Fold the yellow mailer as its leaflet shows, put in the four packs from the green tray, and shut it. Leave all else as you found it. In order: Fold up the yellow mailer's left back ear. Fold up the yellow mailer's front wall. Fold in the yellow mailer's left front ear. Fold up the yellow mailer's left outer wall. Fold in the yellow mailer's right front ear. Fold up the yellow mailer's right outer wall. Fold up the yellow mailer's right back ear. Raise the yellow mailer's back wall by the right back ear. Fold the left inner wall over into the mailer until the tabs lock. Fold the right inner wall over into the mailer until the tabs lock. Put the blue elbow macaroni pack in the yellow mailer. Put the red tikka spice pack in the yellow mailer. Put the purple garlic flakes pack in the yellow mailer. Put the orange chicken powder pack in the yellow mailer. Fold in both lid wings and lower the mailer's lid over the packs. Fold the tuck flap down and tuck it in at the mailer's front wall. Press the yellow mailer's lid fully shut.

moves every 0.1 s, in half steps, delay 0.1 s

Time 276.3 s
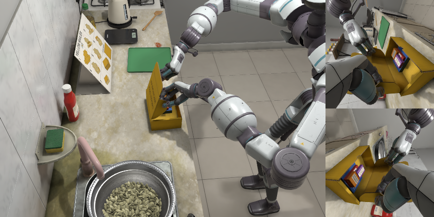C545 R497759568422563496503497400000t523547652i530565653m506568653e591717695 L503758519425563481527503404000t523451651i529431652m506431652e607724406

R510510503499500512500 L510510503499500512500t500491497i500507498m500502500
R516518502498500519500 L518516503497500520500t501489496i500508497m500503499
R522520501497500523500i500491497 L522520504496500525500
R523522503497500528500 L522520504497500528500
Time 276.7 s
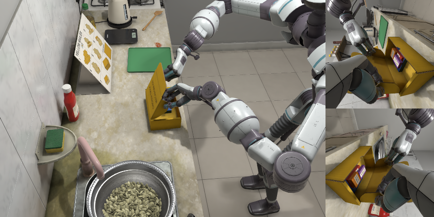C545 R500761569415553495503496400000t523547652i529565653m506567653e596724697 L506760519417553480526504404000t523451651i530432653m506432653e611731406

R520524503497500528500 L522522504497500528500i500507498m500502500e534548498
R520526503497500528500 L520524503497500528500
R519526502497500528500 L518524503497500528500
R517530501497500528500 L518528503495500526500
